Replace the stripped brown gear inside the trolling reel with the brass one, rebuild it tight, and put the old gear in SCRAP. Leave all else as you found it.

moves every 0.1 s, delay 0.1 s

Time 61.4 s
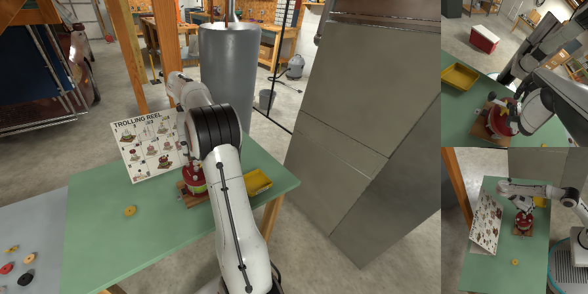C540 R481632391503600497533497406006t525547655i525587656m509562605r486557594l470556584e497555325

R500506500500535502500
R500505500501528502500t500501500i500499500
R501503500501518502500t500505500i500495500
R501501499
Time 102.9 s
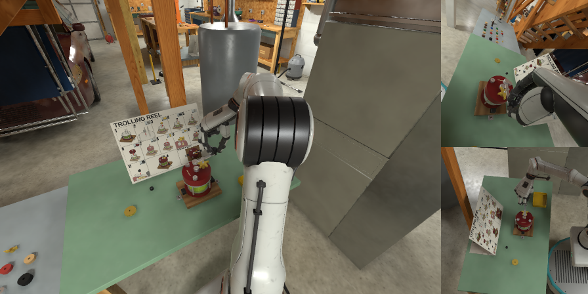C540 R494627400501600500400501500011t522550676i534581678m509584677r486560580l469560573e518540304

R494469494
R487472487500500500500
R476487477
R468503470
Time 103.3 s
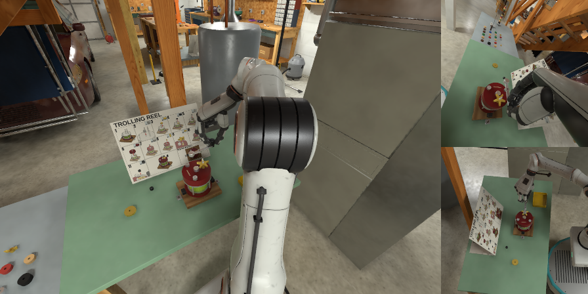C540 R492615397501600500400501501011t522550676i534581678m509584677r486560580l469560573e517538299

R467519470
R470528472
R473532474
R473534474500501501500
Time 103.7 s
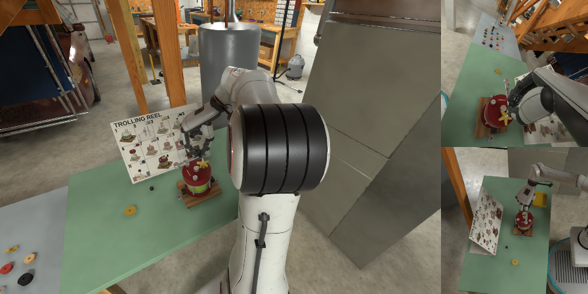C540 R478621385502600500400502500011t522550676i534581678m509584677r486560580l469560573e515536289

R473534474
R473534474
R473534475
R472535475
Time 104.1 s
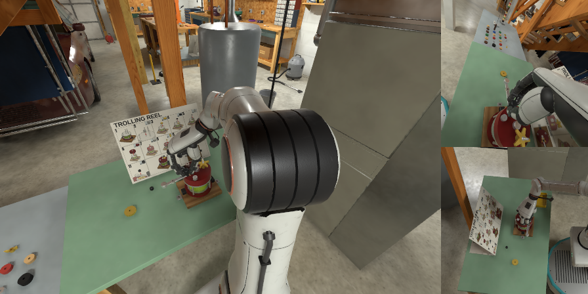C540 R466636374502600499400502501011t522550676i534581678m509584677r486560580l469560573e513535283

R473534475
R473535474
R474534475
R475535475
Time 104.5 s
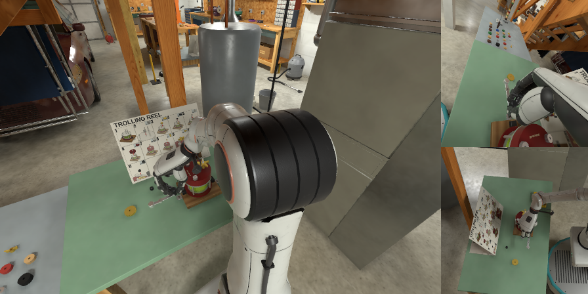C540 R453652363502600499400502501011t522550676i534581678m509584677r486560580l469560573e512535283

R480533480
R485532486501501502500
R493525493
R499518498
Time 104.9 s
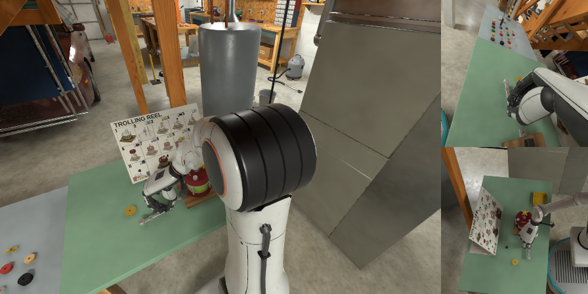C540 R444667354502600500400502502011t522550676i534581678m509584677r486560580l469560573e509535287

R501510500500500501500
R501507500
hold
hold
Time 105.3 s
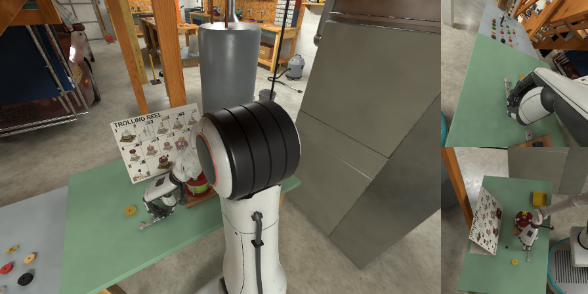C540 R443673354501600500400501502011t522550676i534581678m509584677r486560580l469560573e507536291

hold
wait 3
R501500501
hold
hold
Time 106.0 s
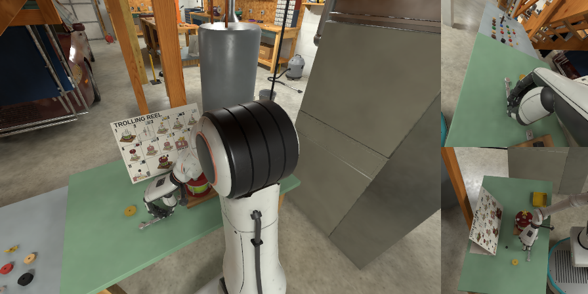C540 R443673354501600500400501502011t522550676i534581678m509584677r486560580l469560573e507536291

hold
Rt501509498i499495499m500496499
R500501499t500499500i500499500m500499500
Ri500501500m500501500
Rt500499500i500502500m500502500
R501500500t500499500i500503500m500503500
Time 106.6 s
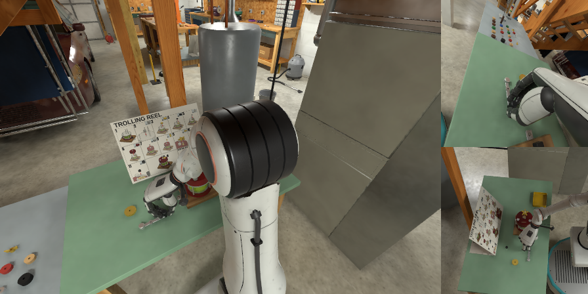C540 R443673354501600500400501502014t521548676i534582678m509585677r486560580l469560573e507536291

R501498500t500498500i500503500m500503500
R501492500t500491500i500510500m500509500r500500504l501497503
R501485500t500493500m500507500r500498505l500498504
R500481499t500495500m500504500r501496506l501497508
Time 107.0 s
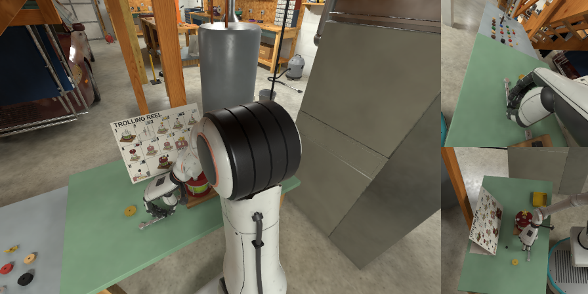C540 R444671354501600500400501502027t521542677i534590678m509592677r486559582l469558574e507536290

R500483499r500498508l501499505
R501489500
Rr500501505l500500502
Rr500500503l500500502
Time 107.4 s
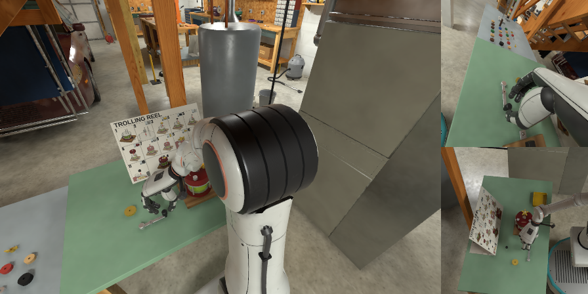C540 R443665354501600500400501502032t521540677i534593678m509594678r486557591l469556581e509535285

Rl500500502
Rr500500501l501500502
Rt500494502i499508502m499495497
Rt499477503i496526503m498478480
Rt501463502i495542501m499471457
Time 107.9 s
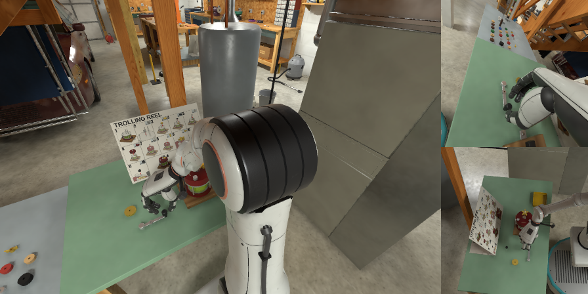C540 R443665354501600500400501502035t521538677i534596679m509592677r486557593l470556584e509535286

Rt501459498i491539497m501476445
Rt501468495i492527494m502493455l500499501
Rt500482496i494512496m501499475
Ri497505498m500501490
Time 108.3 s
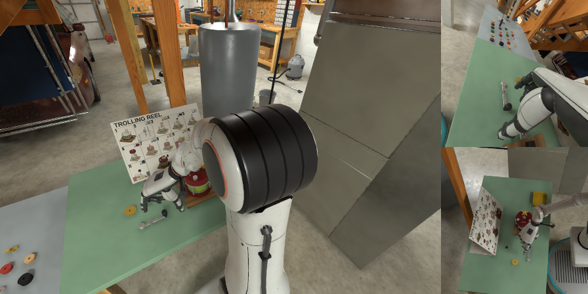C540 R443665354501600500400501502089t522492677i525643678m509561616r486557593l470556584e509535286

hold
hold
hold
R507495504500501501500t500508502i500490502
R514490510500502502500t500514502i500484502
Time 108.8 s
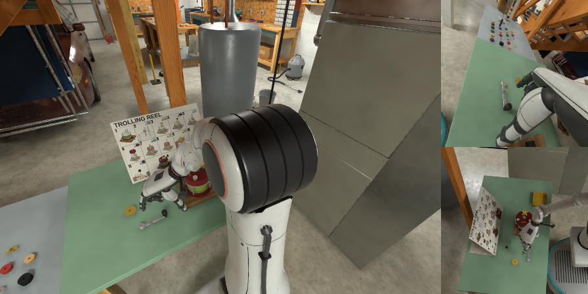C540 R443665354501600500400501502100t521484675i522648676m509562606r486557593l470555585e509535286

R522486515500503503500t500515501i500484501
R527483518500504503500t500511500i500488500
R528481520500504502500t500509499i500488500
R528481521500503502500t500510500i500488500
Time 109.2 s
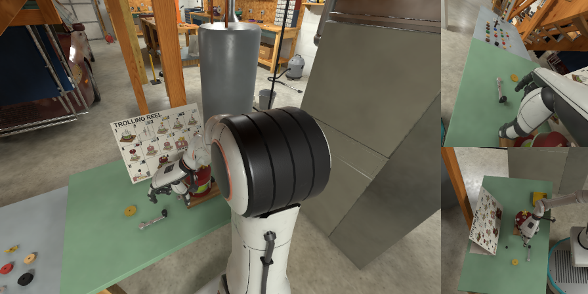C540 R452660360497600500400497506073t522501677i522629678m509562606r486557593l470555585e512535283

R529482520500503502500t500511500i500495500
R530482520500504502500t500501500i500499500
R529482520500504502500t500504500i500494500m500500498r500500499l501500499
R528482520500504502500t500501500i500498500m500500499r500500501l501500500
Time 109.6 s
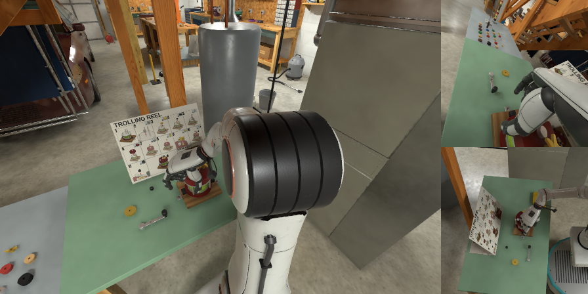C540 R464651369492600501401492512057t522512677i522619678m509562606r486557593l470555585e514535283

R528482520500504502500t500504500
R529481521500504502500t500504500i500497500r500501500
R529482520500504502500t500510500i500489500m500500497r500501496l500501497
R527482519500504502500t500501500i500499500m500500501r499500500l500501500
